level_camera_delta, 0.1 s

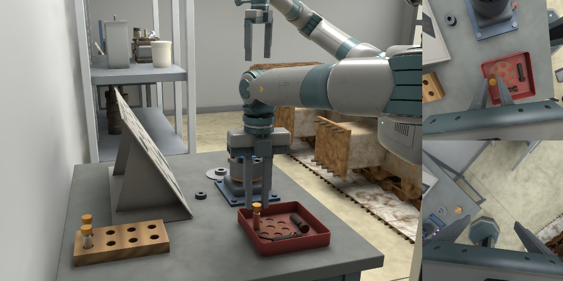R 176 137 1503, 0 100 0, 60 0 80, 128. L 99 394 800, 0 100 -1, 99 0 15, 26. Base. Camera 470, 0 30 95, 100 1 0

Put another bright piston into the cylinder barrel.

R500500500 L501500500501500500486
